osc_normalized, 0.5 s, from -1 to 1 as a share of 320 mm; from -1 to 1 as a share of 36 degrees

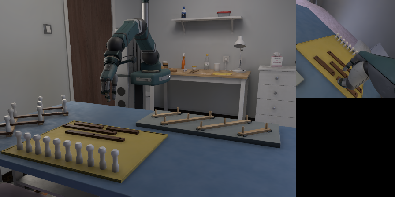R 221 -735 907, 7 0 -100, 11 -99 1, 15, tips 15 26 124, 15 68 125, 6 44 74. Base. Camera 786 -1573 1127, -42 88 -22, 90 43 -1

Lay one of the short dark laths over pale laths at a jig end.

[-0.005, -0.001, 0.000, 0.000, 0.000, 0.000, 0.68, 0.000, 0.000, 0.000, 0.000, 0.000, 0.000, 0.000, 0.000, 0.000, -0.222, -0.008, 0.112]
